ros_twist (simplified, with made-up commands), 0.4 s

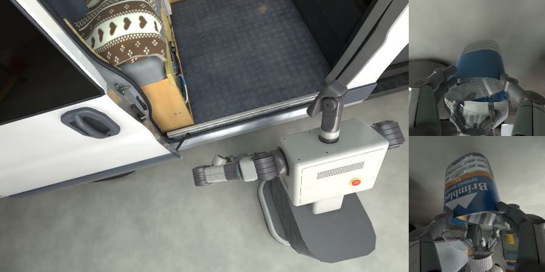R 364 216 215, 16 66 -73, -98 17 -6, 83, tips 0 -52 145, 12 42 146, -12 53 146. L 383 345 210, -3 -48 -88, 99 -14 4, 76, tips 0 50 146, 12 -43 146, -12 -44 147. Camera -10 424 1854, 39 6 -92, -22 -96 -15

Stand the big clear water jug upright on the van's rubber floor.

right_twist: {linear: {x: 0.001, y: 0.009, z: 0.013}, angular: {x: -0.01, y: 0.00, z: -0.05}}
right_gripper: {position: 0.067}
right_thumb: {thumb_x: 0.000, thumb_y: 0.000, thumb_z: 0.000}
right_index: {index_x: 0.000, index_y: 0.000, index_z: 0.000}
right_middle: {middle_x: 0.000, middle_y: 0.000, middle_z: 0.000}
left_twist: {linear: {x: 0.002, y: 0.010, z: 0.012}, angular: {x: -0.02, y: 0.00, z: -0.05}}
left_gripper: {position: 0.061}
left_thumb: {thumb_x: 0.000, thumb_y: -0.013, thumb_z: -0.001}
left_index: {index_x: 0.000, index_y: 0.000, index_z: 0.000}
left_middle: {middle_x: 0.000, middle_y: 0.004, middle_z: -0.002}
